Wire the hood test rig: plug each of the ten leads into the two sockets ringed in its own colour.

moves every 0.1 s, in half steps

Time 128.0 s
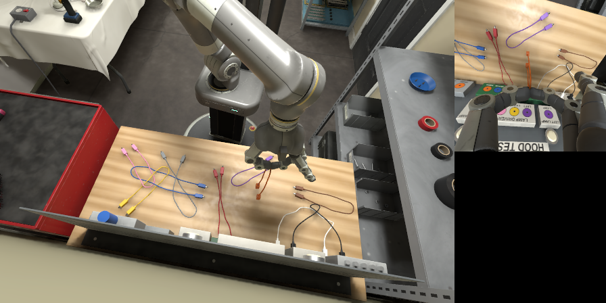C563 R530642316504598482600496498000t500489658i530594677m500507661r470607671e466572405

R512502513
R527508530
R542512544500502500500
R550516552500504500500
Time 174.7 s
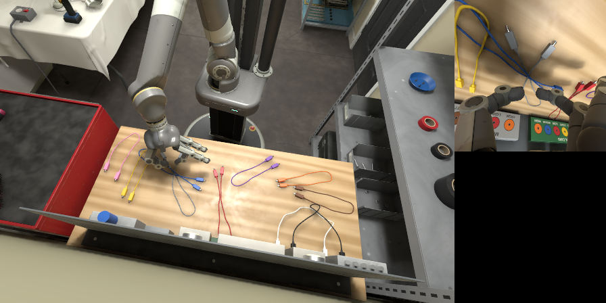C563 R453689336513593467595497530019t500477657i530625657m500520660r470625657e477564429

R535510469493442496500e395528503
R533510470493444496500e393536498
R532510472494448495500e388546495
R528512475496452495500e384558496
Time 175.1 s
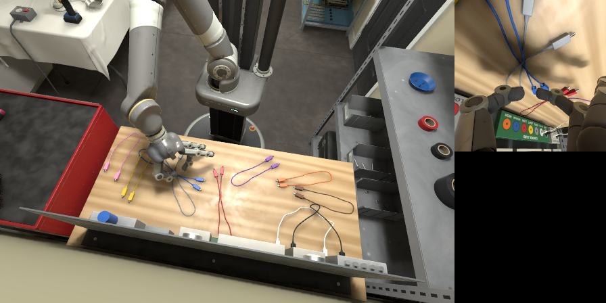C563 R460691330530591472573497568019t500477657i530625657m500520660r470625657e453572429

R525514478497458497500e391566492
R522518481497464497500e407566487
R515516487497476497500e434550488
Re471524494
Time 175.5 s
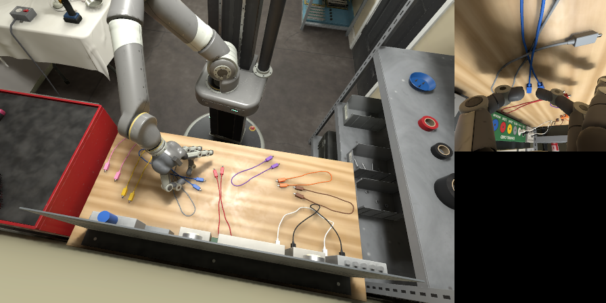C563 R465694326539590480552497585019t500477657i530625657m500520660r470625657e433585427

hold
hold
R500500500500500500500
hold
hold
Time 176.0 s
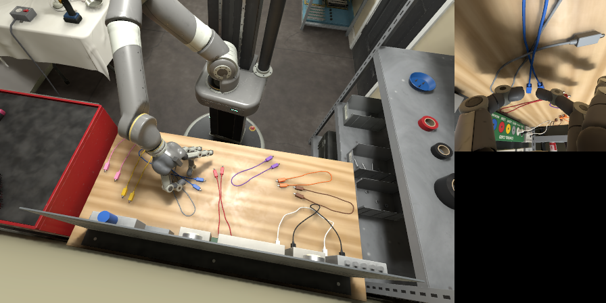C563 R465694326539590480552497586019t500477657i530625657m500520660r470625657e432586427

hold
hold
R504506499499500498500e489510499
R507514496499502496500e477522500
R510520493498502494500e465534500
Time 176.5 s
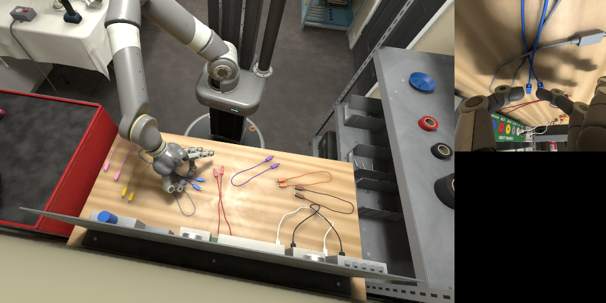C563 R466696325540589479552496585019t500477657i530625657m500520660r470625657e430588426

R514522492496502493500e458542500
R516524491496502493500e462542497
R514524492e469538492
R514514490e479526492
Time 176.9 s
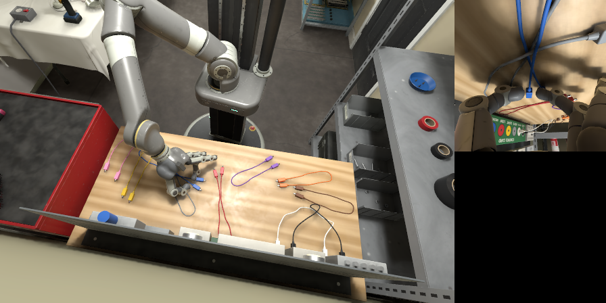C563 R469701323544587477553496585019t500477657i530625657m500520660r470625657e421597426

R514506490e489516491
R512506492e495508491
R509504495m500502502e500502492
R507506496m500502502e503498495
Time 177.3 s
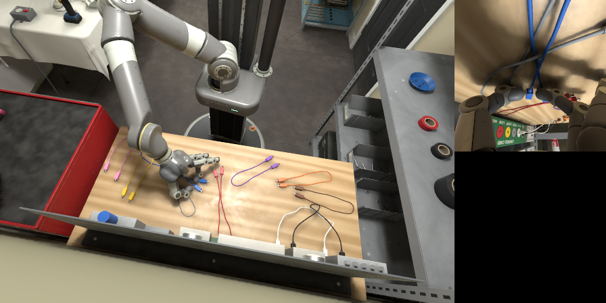C563 R472702322544587478553495585019t500477657i530626656m500520659r470625657e420599424

Ri500499501
R500504500
hold
Ri500497503m500502502
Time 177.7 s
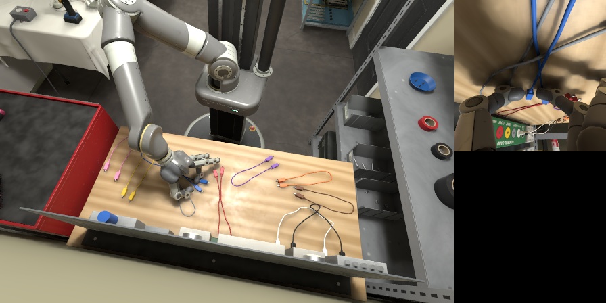C563 R472702321544587478553495585019t500477657i530627655m500520660r470625657e420599423

hold
Ri500496503
hold
Rm500502501
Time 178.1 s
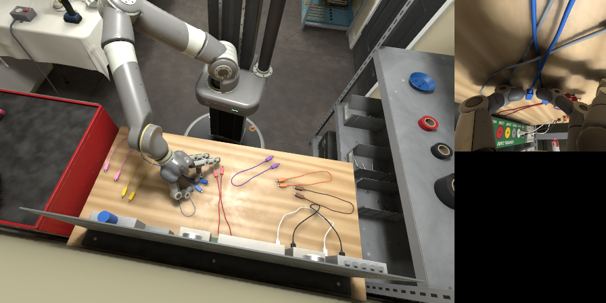C563 R472702321544587478553495585019t500478657i530626655m500520660r470625657e420599423

hold
Ri500496503
R500504500498500501500
Ri500498502
Ri500499501
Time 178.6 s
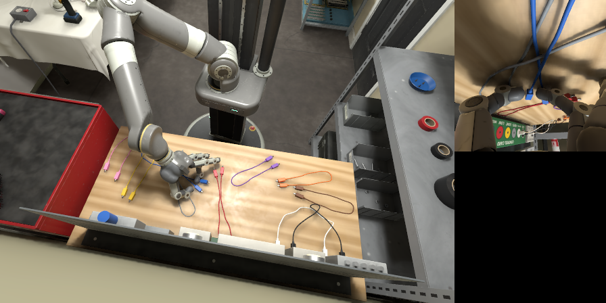C563 R472702321545587478553495585019t500478657i530626655m500520660r470625657e420599423

hold
R500502500i500497503
R500498500498502501500
R502496499498504501500
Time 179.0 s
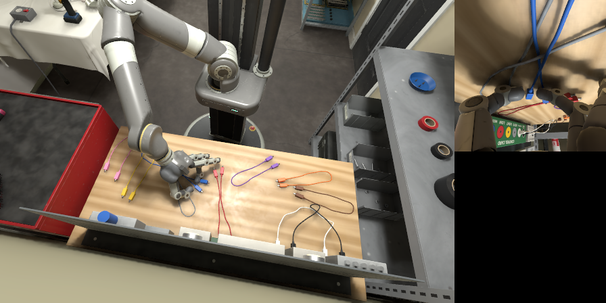C563 R472702321544587477554495584020t500478657i530625656m500521661r470625657e420599423

R507496496498508501500i500495505m500502501
R511500495498512501500
R507504496498510501500m500500499
R504508499m500499499
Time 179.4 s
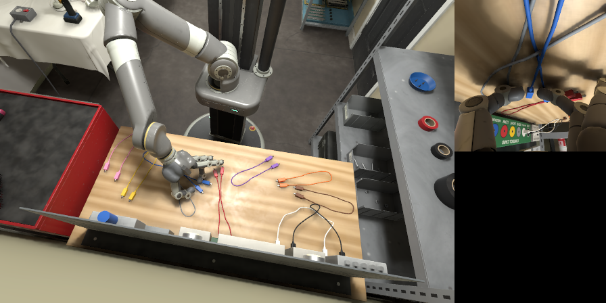C563 R474702321543587474559495581021t500478657i530624657m500522661r470625657e422597423

Ri500497502m500498499
Rt500500501i500497502
Ri500497503
hold
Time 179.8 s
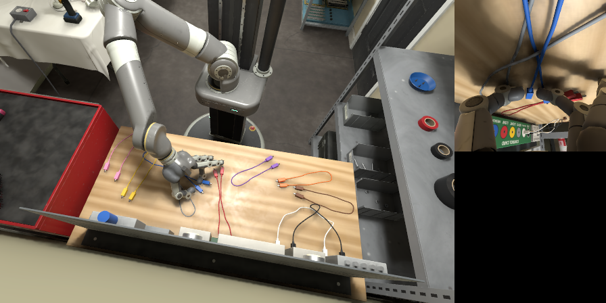C563 R474702321543587475559494581020t500478658i530625656m500521660r470625657e422597423

hold
Ri500497502
Ri500495504
Ri500494505
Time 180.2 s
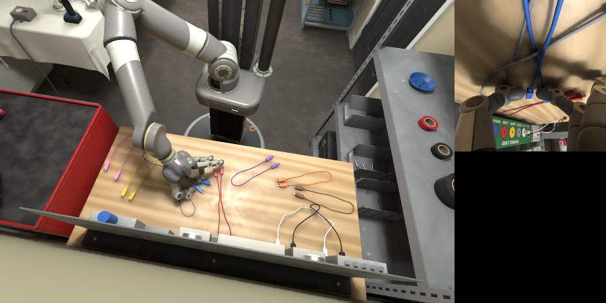C563 R474702321543587475559494581019t500478658i530623658m500520660r470625657e422597423

R499504498i500493506
Ri500493506
hold
R499504498i500494505
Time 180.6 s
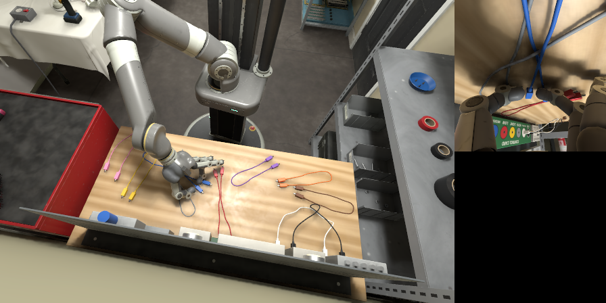C563 R474702321543587476559493581019t500478658i530622659m500520660r470625657e422597423

R499500498495502504500i500494504
R501496498i500494504
R505496494494506502500i500502497
R507502494496512501500i500504495
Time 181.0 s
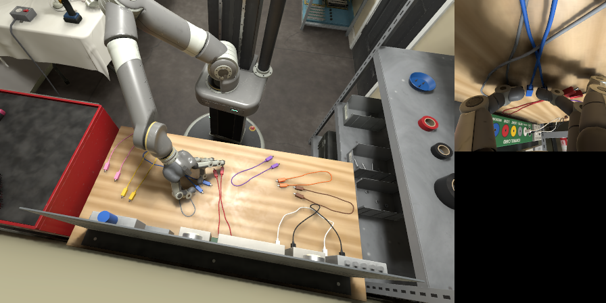C563 R475701320542587474562494579019t500478658i530618662m500520660r470625657e423596423

R507508496496510501500i500506493
R504510499i500506493
R500510500i500505493
Ri500505493m500501501
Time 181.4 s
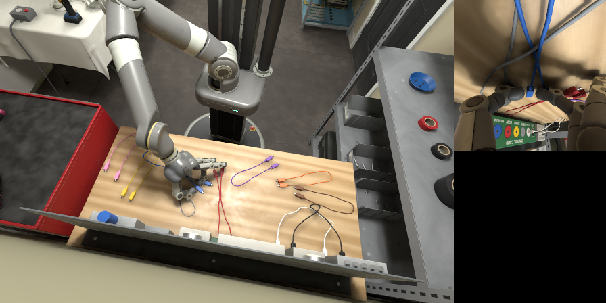C563 R475702320542587473564493577018t500478658i530622659m500519659r470625657e423595423

Ri500506492
Ri500507491
Ri500502496m500502501
Ri500503495
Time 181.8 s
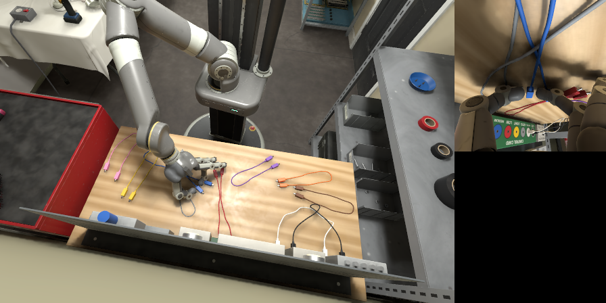C563 R475702320541587472564494577019t500478658i530625656m500520660r470625657e424595423

Rt500499500i500504494
Ri500505493m500501501
Ri500506492
Ri500507491
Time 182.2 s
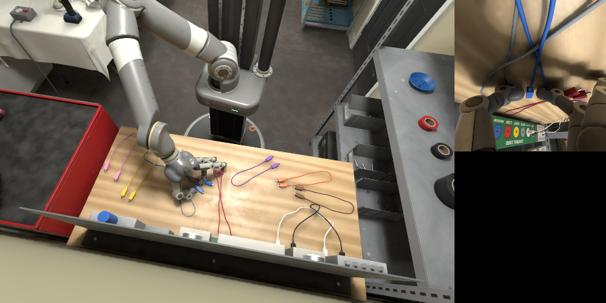C563 R475702320541587472564494577020t500477658i530627655m500521660r470625657e424595423

Ri500507490
Ri500508489
Ri500508488
Ri500499501
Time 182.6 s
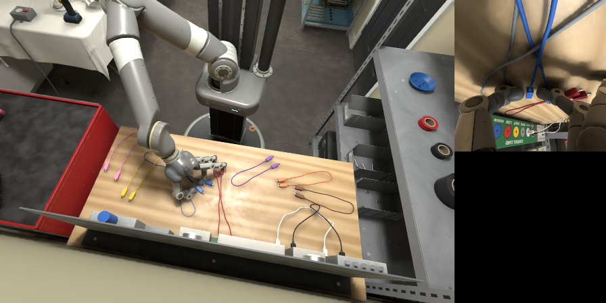C563 R475702320541587471564495577020t500477657i530631650m500521661r470625657e424595423

Rt500499501i500495505
Ri500494506
hold
Ri500497503
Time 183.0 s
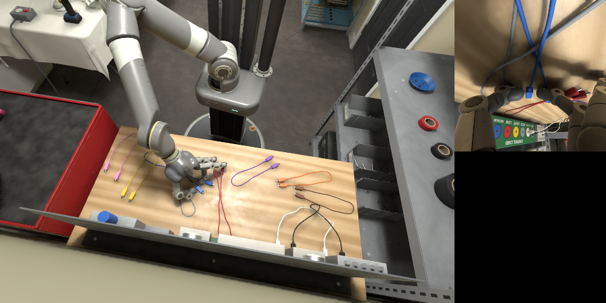C563 R475702320541587472564495577021t500477658i530626656m500521661r470625657e424595423

Ri500497503m500500499
Rt500504500i500499501m500495499
Rt500505500m500494499
Rm500495500
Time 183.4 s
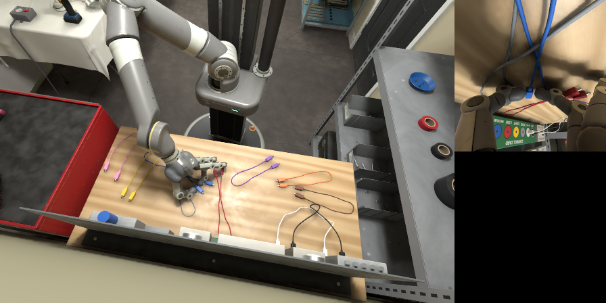C563 R475702320541587472564494577014t500480658i530626656m500517660r470625657e424595423

Rt500504500m500495500
Rt500503500m500495500
Rt500498500m500499500
Rt500507496i500496503m500486492r500497503
Rt500516490i500493506m500474482r500493506
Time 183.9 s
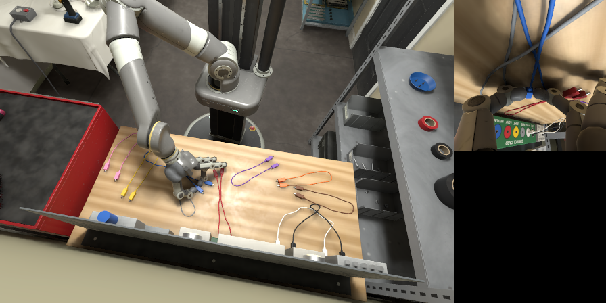C563 R475702320541587472564494577009t500481657i530626656m500514660r470625657e424595423

Rt500522486i500489509m500467475r500493506
Ri500488510r500492506
Rt500521487i500487510m500468476r500492506
Ri500487510r500492506
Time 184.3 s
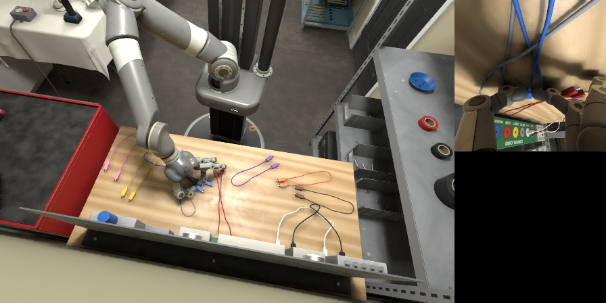C563 R476702320542587473564492577006t500483657i530621660m500513659r470615664e423595422

Rm500467476r500492505
Rt500521486r500492505
Ri500489508m500467475r500492505
Ri500504497r500508494
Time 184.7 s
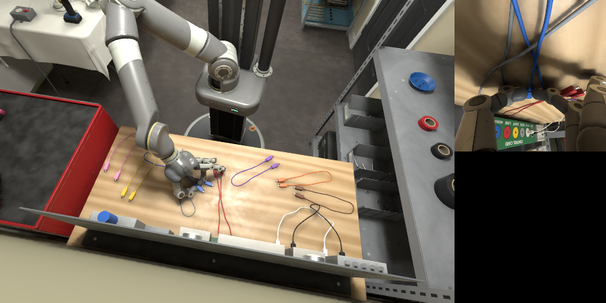C563 R476702320543587474564491577006t500483657i530618663m500513659r470606671e423596422

Ri500507494r500519485
Ri500510491
R499504498493500504500i500507493r500513490
Ri500502498
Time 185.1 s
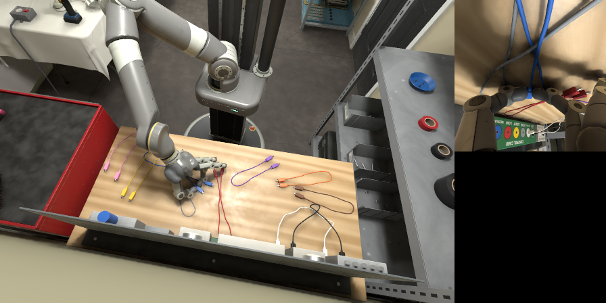C563 R475702320542587472564494577006t500483657i530626656m500513659r470624657e424595422

Ri500496504
Ri500490509
hold
hold
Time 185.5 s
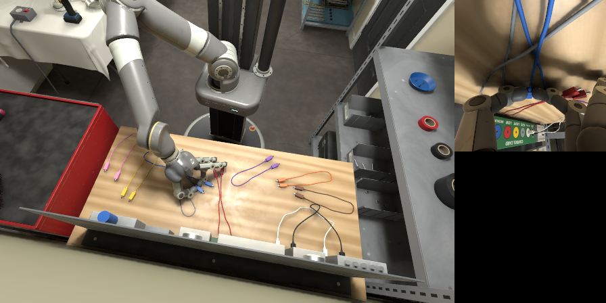C563 R476702320542587472564494577006t500483657i530624657m500513659r470626656e424595423

hold
hold
hold
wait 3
R498488499
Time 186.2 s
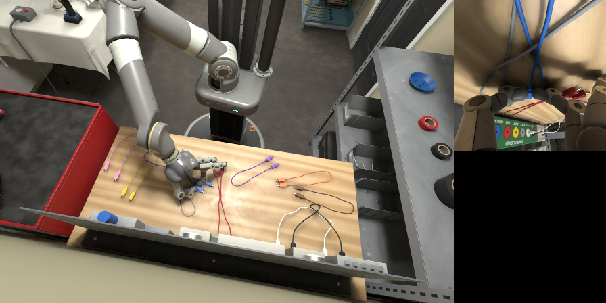C563 R476702320542587473564493577006t500483657i530624658m500513659r470626656e424595422

R498474499
R500468500i500501499
R500468500
R500480500
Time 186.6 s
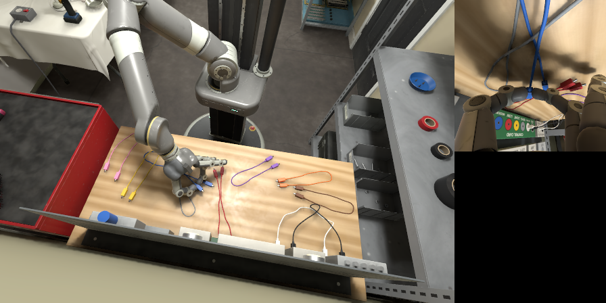C563 R475696320541587471564495577006t500483657i530618663m500513659r470626656e425592426

hold
hold
hold
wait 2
R488486489500508500500
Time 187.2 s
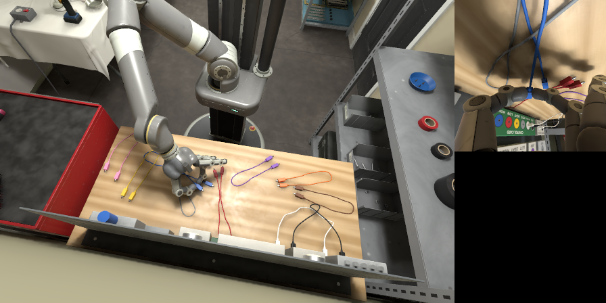C563 R475695320541587471564496577006t500483657i530619662m500513659r470626656e426592426

R475472478501516502500
R459470466501526502500
R447476455501534502500
R442480450502536501500
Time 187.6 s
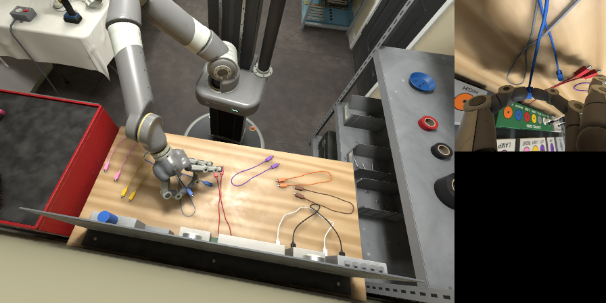C563 R467689312534587464577496563006t500483657i530619662m500513659r470626656e430588426

R442484450502536501500
R439488455501538502500
R439488461501538502500
R437490470501538502500
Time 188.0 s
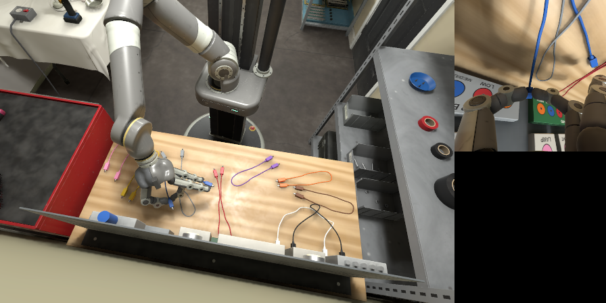C563 R453686302522588458592495539006t500483657i530619662m500513659r470626656e435584421

R435494477499538502500
R431496491499536502500
R428498502499536502500
R422504512498538501500
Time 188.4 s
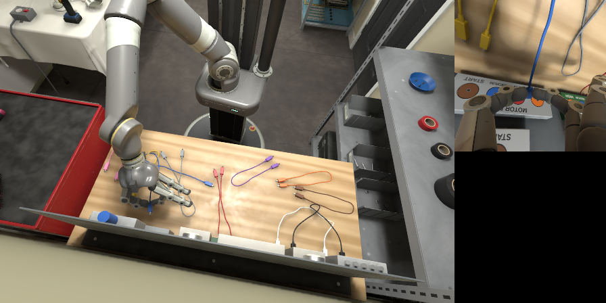C563 R437685299509588453599496511006t500483657i530619662m500513659r470626656e441580420

R424510512498536501500
R439514497499526502500
R458516479501516502500
R480512481501508502500
